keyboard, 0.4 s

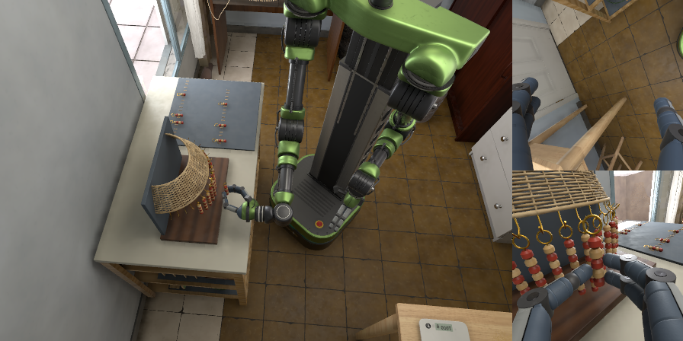R -108 1201 604, -72 10 69, 69 3 72, 11, tips 0 -14 144, 12 14 146, -12 14 147. L 347 1318 542, -32 85 -42, 51 53 68, 126, tips 0 75 145, 12 -74 147, -12 -74 146. Base. Camera 1340, 0 86 51, 100 0 0

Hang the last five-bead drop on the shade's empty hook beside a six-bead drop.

R> x3 B 75 63 0.0
